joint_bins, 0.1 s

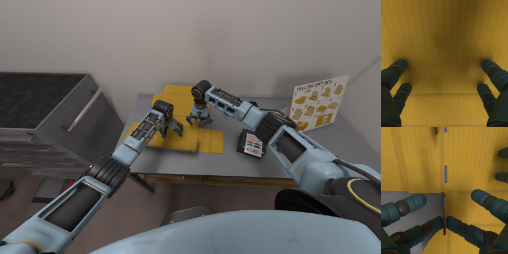R joints 58 25 -63 71 59 -91 -31, 550 -158 66, 0 0 -100, 34 94 0, 51, tips 19 -27 111, 19 40 122, -19 7 117, -19 -7 117. L joints 45 -5 -44 56 24 -83 -73, 560 -1 19, 17 -7 -98, 37 93 0, 96, tips 19 56 131, 19 -56 131, -19 -55 131, -19 56 131. Torso joints 731. Base. Head -12 53. Camera 122 -17 623, 59 -13 -80, -21 -98 0

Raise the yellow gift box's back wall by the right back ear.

126 130 128 135 128 127 132 116 128 128 128 128 128 128 128 128 128 128 128 128 128 128 128 128 128 128 128 184 128 128 128 128 128 128 128 128 128 128 128 128 128 128 128 128 128 128
